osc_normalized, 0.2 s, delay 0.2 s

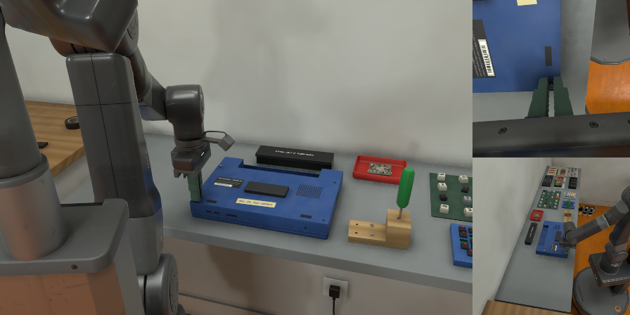R 386 -67 880, 0 0 -100, -96 28 0, 6. Base. Camera -486 -192 1438, 88 3 -47, 0 -100 -5

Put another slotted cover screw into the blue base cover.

[0.001, -0.001, -0.013, 0.000, 0.000, 0.000, 0.88, 0.000, 0.000, 0.000]
